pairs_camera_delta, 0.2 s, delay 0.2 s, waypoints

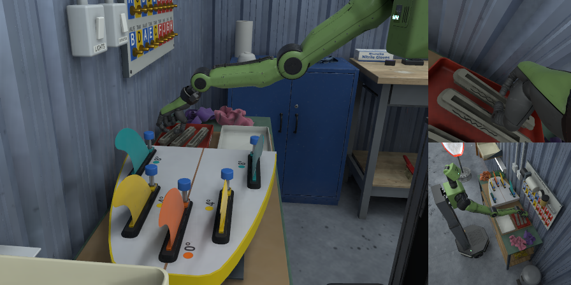R -144 -29 1299, -1 92 40, -97 -11 24, 6, tips 18 32 106, 18 61 108, 6 44 63, -10 42 56. Base. Camera 485, 1 -93 -36

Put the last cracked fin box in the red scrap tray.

position x=-1 y=+7 z=+2 rotation rx=+0.2 ry=+0.0 rz=+0.5 grip=-6 thumb thumb_x=+1 thumb_y=+9 thumb_z=-4 index index_x=+2 index_y=-9 index_z=-5 middle middle_x=+0 middle_y=+0 middle_z=+0 ring ring_x=+0 ring_y=+0 ring_z=+0 | base forward=+1 left=+0 turn_left=+0.0
